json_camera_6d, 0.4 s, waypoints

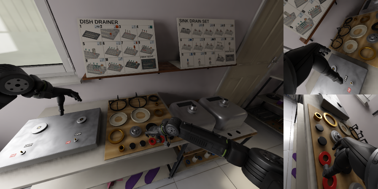R 68 280 589, 0 83 56, -88 -27 40, 34, tips 13 7 94, 13 71 94, 5 36 63, -9 34 56, -18 33 50. L -326 53 438, 0 83 56, -23 54 -81, 81, tips 13 10 103, 18 -89 104, 3 -90 105, -11 -90 102, -24 -88 86. Base. Camera 1376, 0 -83 -56
{"right": {"position": [0.068, 0.280, 0.589], "rotation": [-0.482, 0.492, -0.725, -0.876, -0.268, 0.401], "gripper": 0.034, "thumb": [0.013, 0.007, 0.094], "index": [0.013, 0.071, 0.094], "middle": [0.005, 0.036, 0.063], "ring": [-0.009, 0.034, 0.056], "little": [-0.018, 0.033, 0.050]}, "left": {"position": [-0.326, 0.053, 0.438], "rotation": [0.972, 0.130, -0.195, -0.234, 0.544, -0.806], "gripper": 0.081, "thumb": [0.013, 0.010, 0.103], "index": [0.018, -0.089, 0.104], "middle": [0.003, -0.090, 0.105], "ring": [-0.011, -0.090, 0.102], "little": [-0.024, -0.088, 0.086]}, "base": [0.000, 0.000, 0.000]}

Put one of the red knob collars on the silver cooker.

{"right": {"position": [0.067, 0.307, 0.607], "rotation": [-0.482, 0.492, -0.725, -0.876, -0.269, 0.400], "gripper": 0.035, "thumb": [0.013, 0.006, 0.093], "index": [0.013, 0.072, 0.094], "middle": [0.005, 0.036, 0.063], "ring": [-0.009, 0.034, 0.056], "little": [-0.017, 0.033, 0.050]}, "left": {"position": [-0.326, 0.053, 0.438], "rotation": [0.972, 0.130, -0.194, -0.233, 0.545, -0.805], "gripper": 0.081, "thumb": [0.013, 0.010, 0.103], "index": [0.018, -0.089, 0.104], "middle": [0.003, -0.090, 0.105], "ring": [-0.011, -0.090, 0.102], "little": [-0.024, -0.088, 0.086]}, "base": [0.000, 0.000, 0.000]}
